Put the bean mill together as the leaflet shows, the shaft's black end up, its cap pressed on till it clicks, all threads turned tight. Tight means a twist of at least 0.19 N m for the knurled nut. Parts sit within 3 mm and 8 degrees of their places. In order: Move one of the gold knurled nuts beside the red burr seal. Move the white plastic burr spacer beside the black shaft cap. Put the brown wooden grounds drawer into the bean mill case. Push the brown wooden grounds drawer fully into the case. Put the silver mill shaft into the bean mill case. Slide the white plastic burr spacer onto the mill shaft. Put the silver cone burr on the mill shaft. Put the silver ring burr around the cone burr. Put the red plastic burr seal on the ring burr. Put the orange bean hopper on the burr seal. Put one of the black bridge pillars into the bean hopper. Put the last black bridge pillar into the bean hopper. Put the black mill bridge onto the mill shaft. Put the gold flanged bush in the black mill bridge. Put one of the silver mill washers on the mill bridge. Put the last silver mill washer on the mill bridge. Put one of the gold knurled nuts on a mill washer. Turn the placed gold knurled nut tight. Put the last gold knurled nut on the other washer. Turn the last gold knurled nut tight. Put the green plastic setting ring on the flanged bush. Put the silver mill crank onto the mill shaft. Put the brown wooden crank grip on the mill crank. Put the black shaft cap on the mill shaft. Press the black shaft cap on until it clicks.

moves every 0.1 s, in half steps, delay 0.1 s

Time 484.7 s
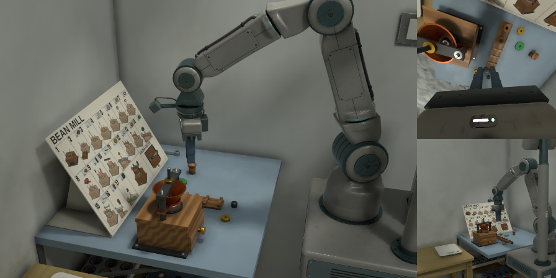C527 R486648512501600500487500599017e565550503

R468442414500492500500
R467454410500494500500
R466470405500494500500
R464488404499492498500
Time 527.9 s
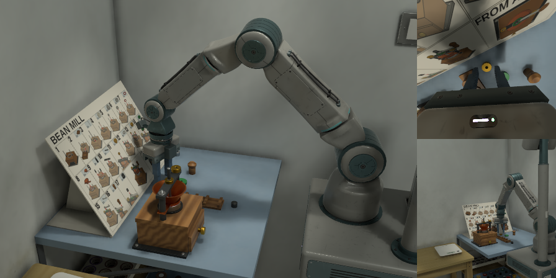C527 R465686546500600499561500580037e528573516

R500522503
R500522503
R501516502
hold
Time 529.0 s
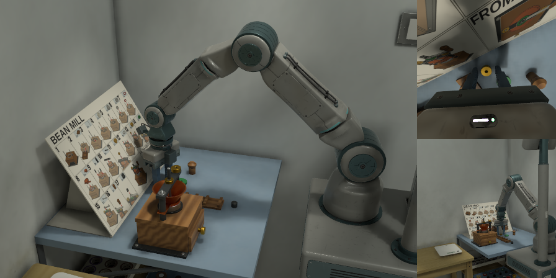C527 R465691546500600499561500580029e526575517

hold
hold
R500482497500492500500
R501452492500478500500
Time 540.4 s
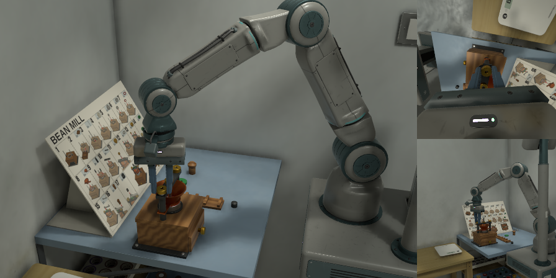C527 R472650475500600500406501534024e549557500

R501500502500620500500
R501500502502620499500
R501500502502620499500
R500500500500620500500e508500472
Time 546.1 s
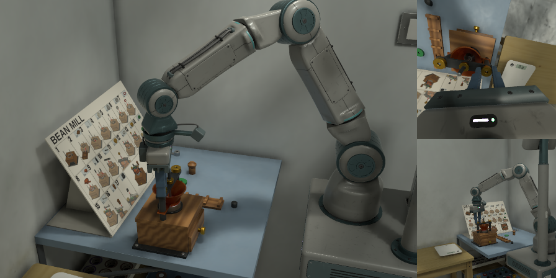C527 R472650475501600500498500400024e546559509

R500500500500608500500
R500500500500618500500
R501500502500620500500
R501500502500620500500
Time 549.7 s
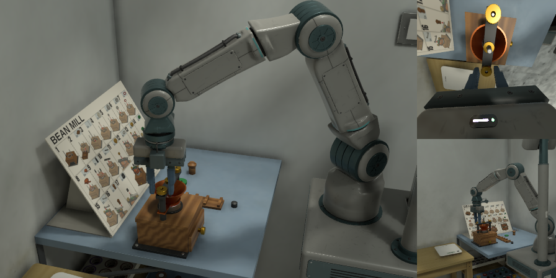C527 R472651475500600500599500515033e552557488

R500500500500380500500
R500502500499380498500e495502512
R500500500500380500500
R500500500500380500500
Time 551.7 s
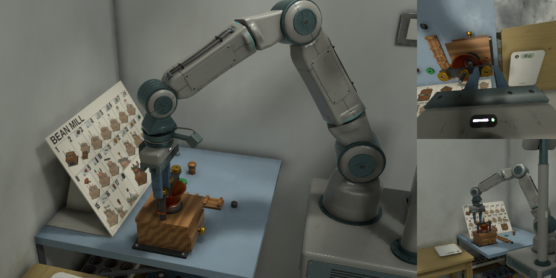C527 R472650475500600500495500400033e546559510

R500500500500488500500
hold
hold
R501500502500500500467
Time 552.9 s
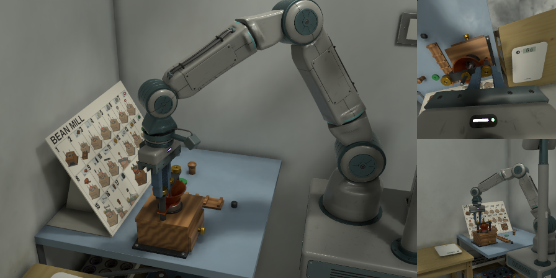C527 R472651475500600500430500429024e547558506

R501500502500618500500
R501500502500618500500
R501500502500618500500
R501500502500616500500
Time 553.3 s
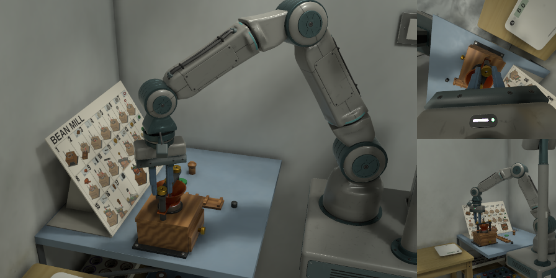C527 R472651475500600500400500497024e549557502

R501500502500616500500
R501500502500618500500
R501500502500618500500e506498474
R501500502500616500500
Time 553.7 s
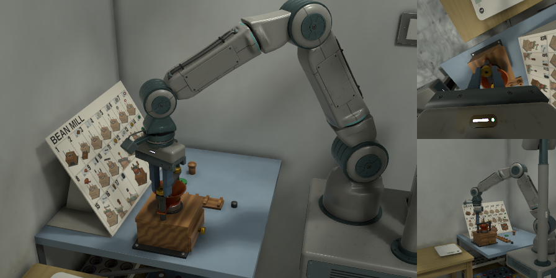C527 R472651475500600500442500581024e550557497

R501500502502616499500
R501500502502618499500
R501500502500618500500
R501500502500616500500
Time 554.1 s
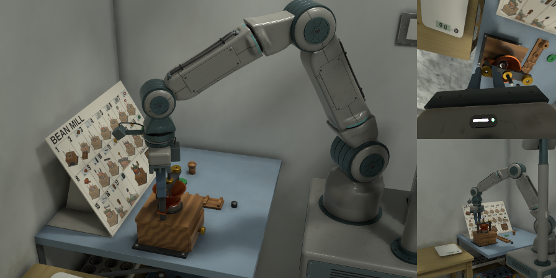C527 R472651475500600500524500597024e551557493

R501500502500616500500
R501500502500618500500
R501500502500618500500
R500500500500616500500
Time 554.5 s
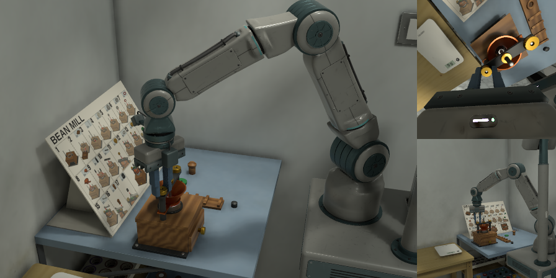C527 R472651475500600500585500553024e552557489

R500500500500616500500
R500500500500618500500
R500500500500618500500
R500500500500616500500
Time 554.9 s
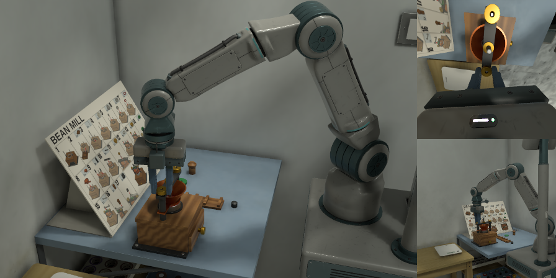C527 R472651475500600500595500469024e553558484

R500500500500616500500
R500500500500592500510
R500500500500546500509
hold
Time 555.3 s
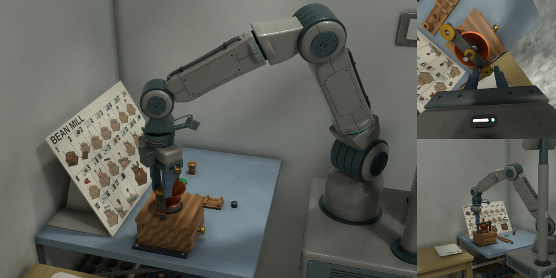C527 R472651475501600500558500419033e553558481

hold
R501498502500474500500
R501498502500430500500
R500500500500398500500
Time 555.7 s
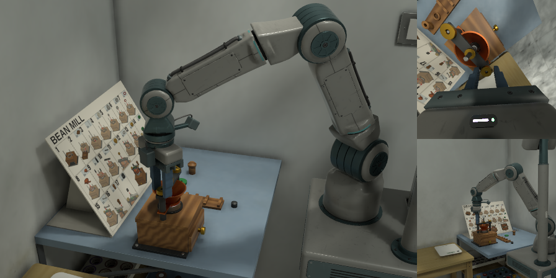C527 R472651476500600500576500435033e553558482

R500502500500386500500
R500500500500386500500
R501498502500386500500
R500498500500386500500
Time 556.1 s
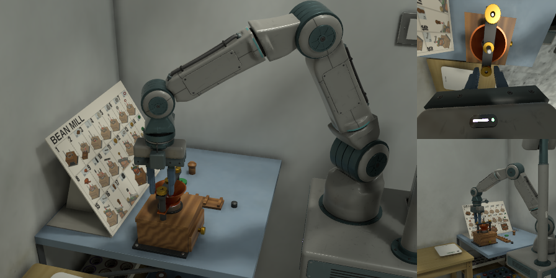C527 R472651476500600500599500513033e552557487

R500500500500386500500e496500511
R500500500500386500500
R500500500500386500500
R500500503500386500500
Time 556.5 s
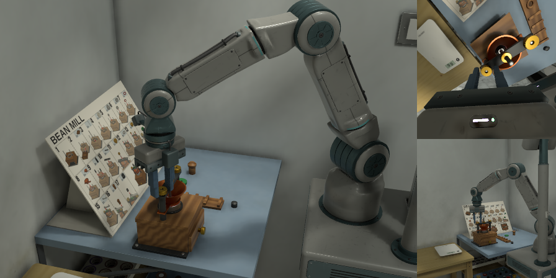C527 R472651475500600500555500583033e552557490

R500500500500386500500
R500500500500388500500
R500500500500388500500
R500500500502386499500
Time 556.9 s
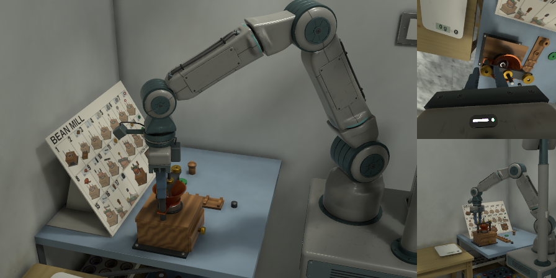C527 R472651476500600500475500597033e551557495

R500500500502386499500
R500500500500386500500
R501500502500386500500
R500500500500386500500
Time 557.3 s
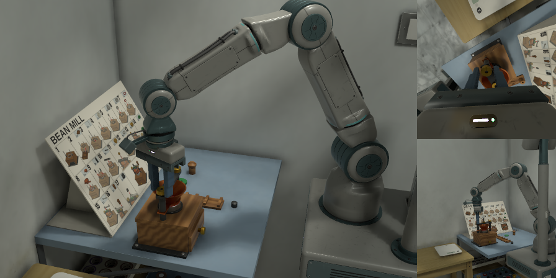C527 R472651476500600500411500545033e550557499

R500500500500386500500
R500500500500386500500
R500500500500386500500
R500500500500386500500
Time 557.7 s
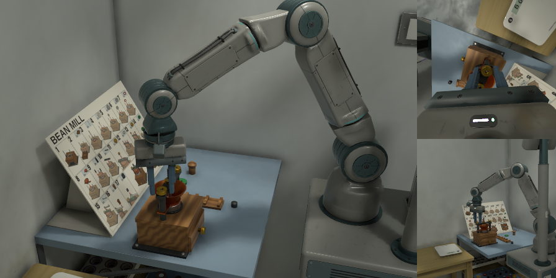C527 R472651475500600500407500463033e548557503

R500500500500388500500
R501500502500388500500
R500500500500386500500
R500500500500410500500
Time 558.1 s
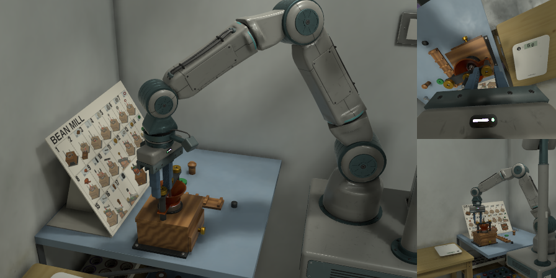C527 R472651475500600500466500406033e547558508

R500500500500456500500
hold
hold
R500500500500500500467
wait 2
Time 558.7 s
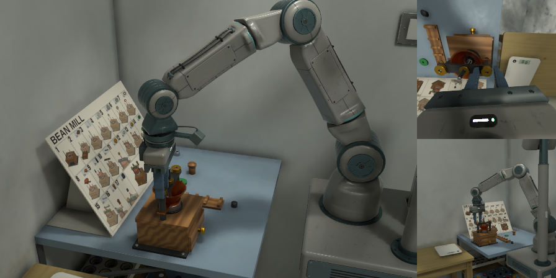C527 R472651475500600500485500401033e546559509

hold
hold
hold
R500500500500508500500
R500500500500546500500
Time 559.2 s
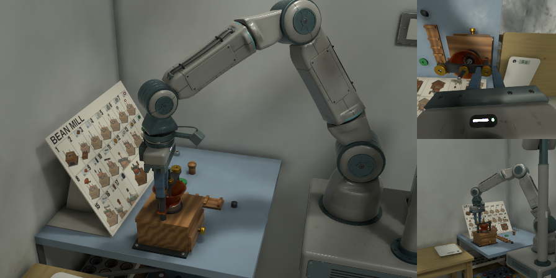C527 R472651475500600500485500401023e546559509

R500500500500588500500
R500500500500606500500
R500500500500608500500
R501500502500610500500
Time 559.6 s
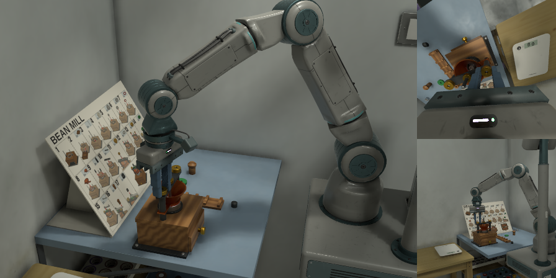C527 R472651475501600500423501436023e547558505

R501500502500610500500
R501500502500610500500
R501500502500610500500
R501500502500610500500
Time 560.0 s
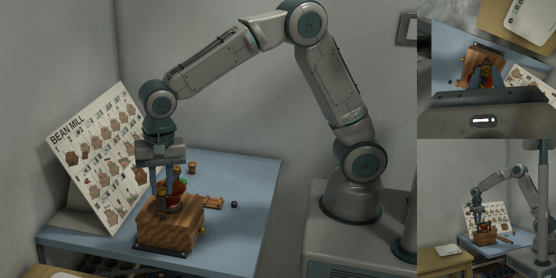C527 R472651475501600500400501503023e549557501

R501500502500610500500
R501500502500610500500
R501500502500610500500e507498475
R501500502500610500500
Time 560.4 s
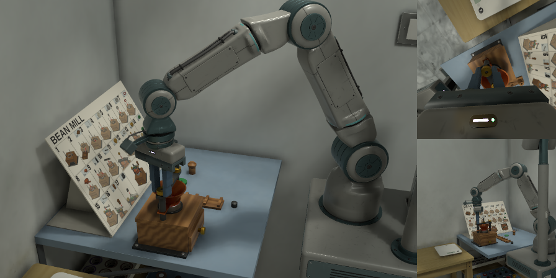C527 R472651475500600500442501581023e550557496

R501498502500610500500
R501498502500610500500
R501498502500610500500
R501498502500610500500
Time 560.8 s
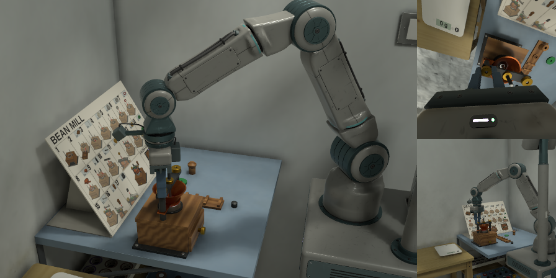C527 R472651475500600500509500600023e551557492

R501498502500610500500
R501498502500610500500
R501498502500610500500
R500498500500610500500
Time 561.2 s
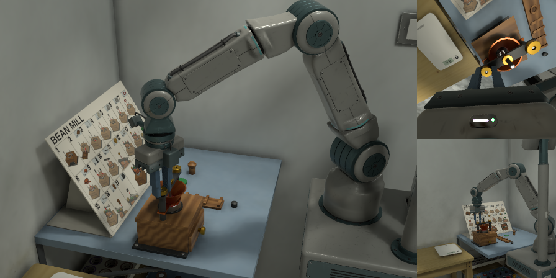C527 R472651475500600500579500561023e552557489

R500498500500602500500
R500498500500564500500
R500498500500524500500
hold
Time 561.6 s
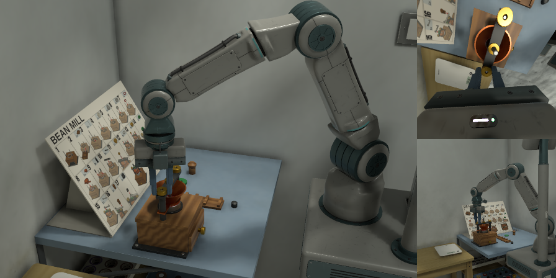C527 R472651476500600500600500507023e552557486

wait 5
R500496500
hold
hold
R500496500500516500500
R500496500500534500500
R500496500500540500500
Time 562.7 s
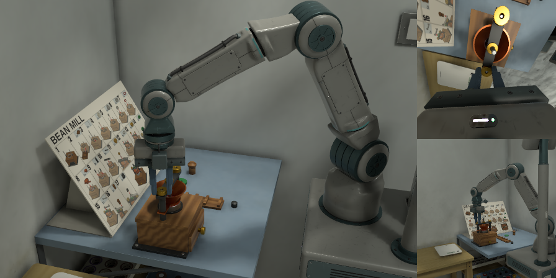C527 R472651476500600500600500499023e552557485

R500496500500538500500
R500496500500530500500
R500500500500498500500
R500500500500486500500
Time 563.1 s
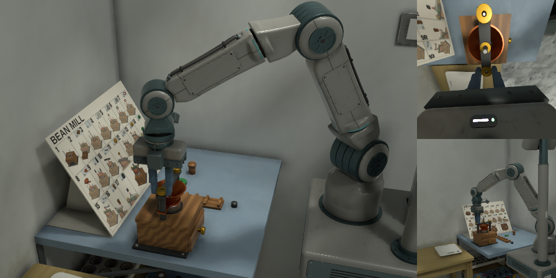C527 R472651475501600500597499477024e552558485

hold
hold
hold
R501500502500500500510
hold
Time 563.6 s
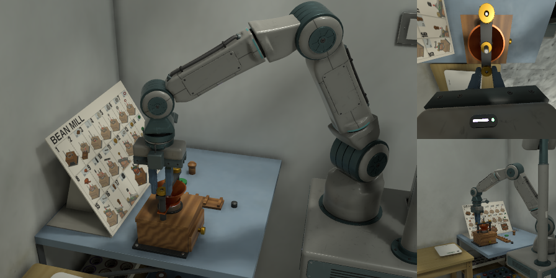C527 R472651475501600500598499483025e552558485

R500498500500498500500
R501472504500490500500
R501440510500480500500
R504428526500470500500
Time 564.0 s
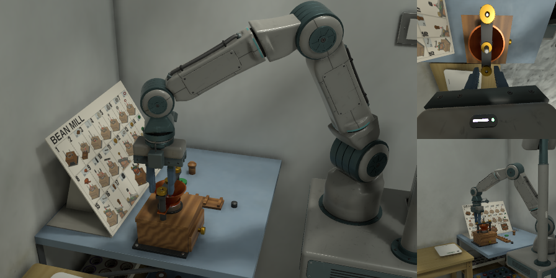C527 R472647476501600500599500488033e554556487

R504438541500466500500
R504458557500464500500
R506478569500464500500
R506500577500464500500
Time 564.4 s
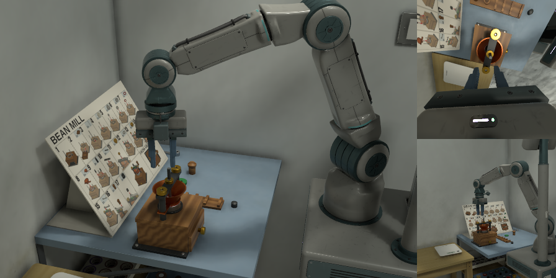C527 R473635486500600500599500513033e558553493

R505518585500464500505
R506532590500464500500
R508542591500464500505
R508550591500466500500
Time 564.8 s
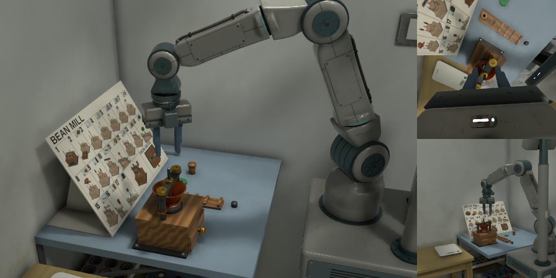C527 R475640504500600499592500539042e558553499

R506556590500468500504
R506560587502468499500
R508564583503468500503
R507568579501468502500
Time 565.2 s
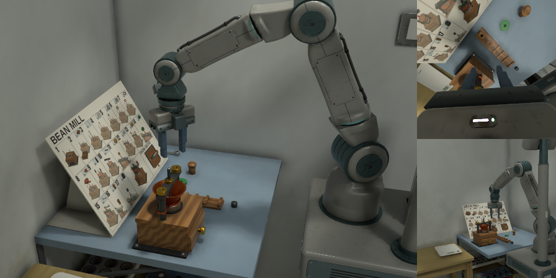C527 R476652523501600500580500560049e552555504

R507572576500468500500
R505576573500468500500
R505578570500466500500
R504578560500466500500
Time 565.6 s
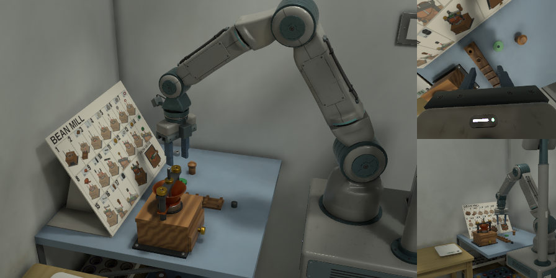C527 R478668539500600499563500578049e543560512

R503578550501466502500
R503568534501468502500
R503552519500472500500
R501530507500484500500
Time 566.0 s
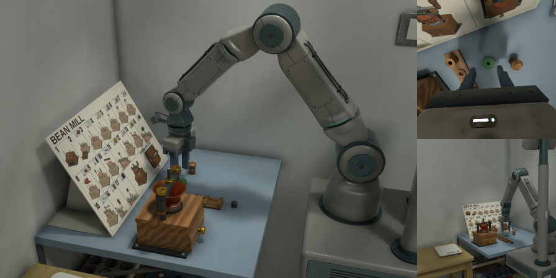C527 R479685549500600499540501592049e536567520

R500512503
hold
R500498500500500500500
hold
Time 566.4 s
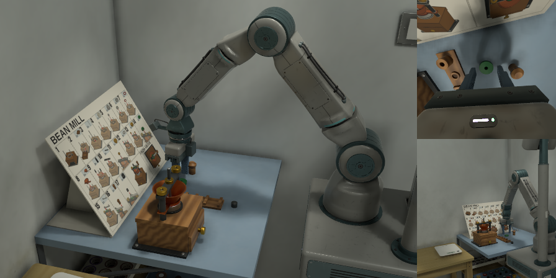C527 R479686549500600499538501593049e536567520

R502508499
R502518499
R502520499
R500516500
R500510500
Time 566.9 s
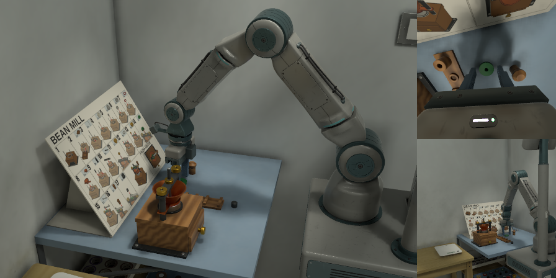C527 R479690549500600499538501593049e534569521

hold
hold
R500498500501500502460
R500500500500500500460
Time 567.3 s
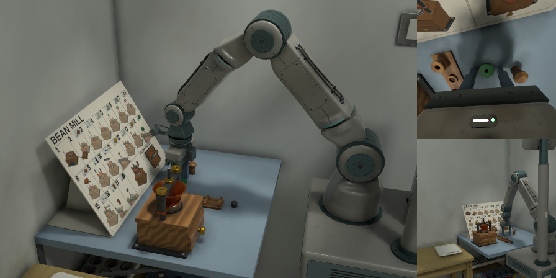C527 R479691549500600500538500592038e534569521

R500500500500500500462
R500500500
R502498499
R501476492500496500500
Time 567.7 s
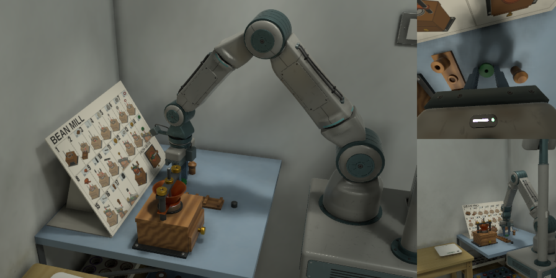C527 R479691549500600500538500592035e534569521

R500446484500494500500
R499422469500494500500
R498414454500492500500
R497416442500492500500
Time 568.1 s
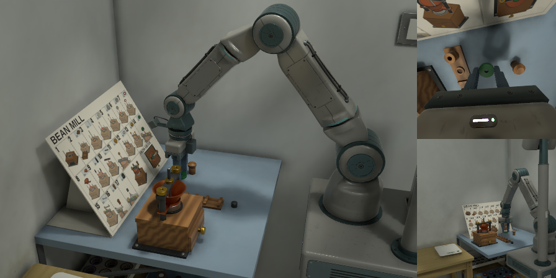C527 R479678544500600500534500594035e542562516

R498420436499494498500
R496422432499494498500
R497424429500492500500
R497428426500492500500
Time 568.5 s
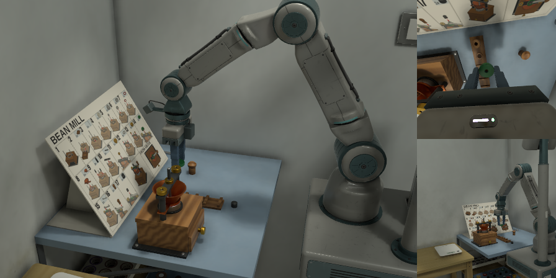C527 R478659528500600500528500596035e552556509

R497432423500494500500
R497434420499494498500
R498436418499492498500
R496442416500492500500
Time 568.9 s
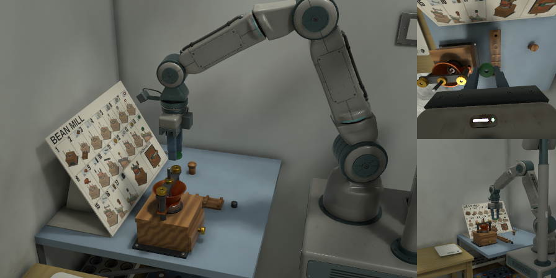C527 R477646513500600500524500597035e558552504

R496448413500492500500
R495460412500492500500
R495476415499490498500
R498502436499490498500
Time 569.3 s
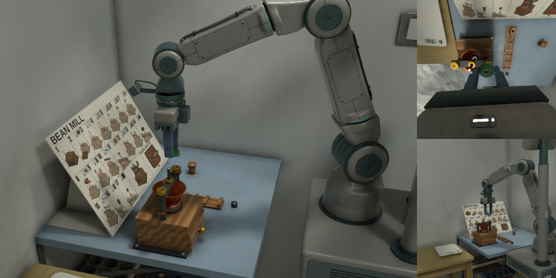C527 R476636492500600500517500599035e560552500

R498524464500492500500
R500524487
R500510497500498500500
hold
